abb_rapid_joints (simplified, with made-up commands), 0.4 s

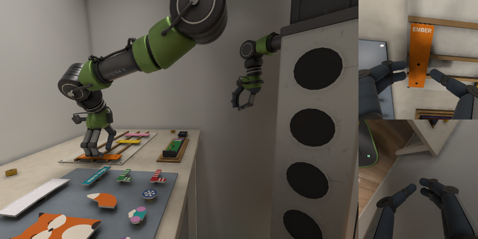R joints 1 -38 124 0 -94 -2, 277 -224 133, 53 0 -85, 85 0 53, 6, tips 0 -13 146, 12 11 147, -12 11 147. L joints 37 -10 86 42 -75 86, 364 347 20, 0 0 -100, 70 -71 1, 42, tips 0 30 129, 12 -29 131, -12 -29 131. Torso joints 841. Base. Camera -231 466 218, 80 -57 -17, -58 -81 -3
T_ROB_R: MoveAbsJ [1.4,-38.1,124.4,-0.2,-94.0,-1.5], v10, fine, tool0;
T_ROB_R: g_MoveTo 6.4;
T_ROB_R: Set_thumb [0.0,-12.5,145.7];
T_ROB_R: Set_index [11.5,11.0,146.8];
T_ROB_R: Set_middle [-11.5,11.0,146.8];
T_ROB_L: MoveAbsJ [37.3,-10.4,86.3,41.8,-74.5,86.3], v10, fine, tool0;
T_ROB_L: g_MoveTo 42.2;
T_ROB_L: Set_thumb [0.0,30.1,129.3];
T_ROB_L: Set_index [11.5,-29.2,130.9];
T_ROB_L: Set_middle [-11.5,-29.3,130.9];
Set_torso [841.4];
Set_base [0.0,0.0,0.0];

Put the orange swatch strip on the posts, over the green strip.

T_ROB_R: g_MoveTo 6.0;
T_ROB_R: Set_thumb [0.0,-12.8,145.8];
T_ROB_R: Set_index [11.5,10.2,145.9];
T_ROB_R: Set_middle [-11.5,10.2,145.9];
T_ROB_L: MoveAbsJ [37.4,-9.6,83.4,42.2,-73.0,84.8], v30, fine, tool0;
T_ROB_L: g_MoveTo 26.6;
T_ROB_L: Set_thumb [0.0,22.0,129.9];
T_ROB_L: Set_index [11.5,-20.6,130.8];
T_ROB_L: Set_middle [-11.5,-20.7,130.8];
Set_base [0.0,-0.1,0.0];
